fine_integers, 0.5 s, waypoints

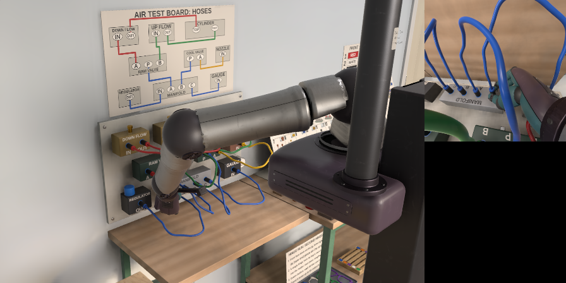R 630 47 947, 73 -67 -10, -1 13 -99, 0, tips 18 38 124, 16 60 125, 7 45 63, -10 42 56, -22 42 51. Base. Camera -405 790 1604, 71 -61 -35, -66 -75 0
62979,4696,94686,-7055,18337,-15968,0,1799,3754,12357,1585,5995,12518,691,4493,6283,-1020,4236,5588,-2197,4200,5111,0,0,0

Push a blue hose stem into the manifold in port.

64047,4464,94826,-7028,18308,-15901,0,2170,7637,10057,2461,1993,10071,689,4493,6270,-1018,4338,5553,-2154,4190,5112,-4,0,0
